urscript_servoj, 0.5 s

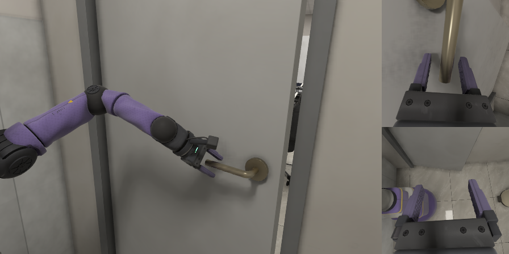R joints 53 43 -26 125 -79 80 -27, 313 -38 1087, 7 82 -57, 99 0 12, 68. L joints -23 121 13 90 -114 50 11, 444 456 1084, 56 54 -63, -14 -69 -71, 42. Torso joints 367. Camera 663 -142 1374, -42 86 -28, 90 44 1
servoj([0.9327, 0.7591, -0.4516, 2.1759, -1.3856, 1.3897, -0.4658]) # right
rq_move(0) # right
servoj([-0.4070, 2.1195, 0.2291, 1.5723, -1.9868, 0.8674, 0.2000]) # left
rq_move(98) # left
set_torso([0.367])

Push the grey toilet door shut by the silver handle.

servoj([0.9332, 0.7583, -0.4523, 2.1751, -1.3859, 1.3899, -0.4660]) # right
servoj([-0.4109, 2.1225, 0.2323, 1.5661, -1.9772, 0.8665, 0.1930]) # left
rq_move(247) # left
